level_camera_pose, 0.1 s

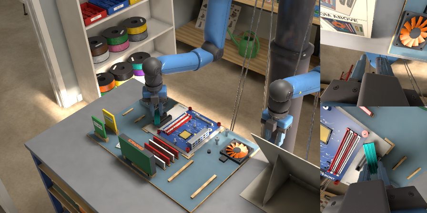R -103 1013 1222, -1 100 0, -100 -1 0, 22. L 326 1004 1010, 0 100 1, -71 0 70, 38. Base. Camera 1088, -6 63 78, 100 9 0
R474753556499600500400499500022 L582751503500600501429500570038 B500500500

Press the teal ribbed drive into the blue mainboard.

R488752553500600500404500473013
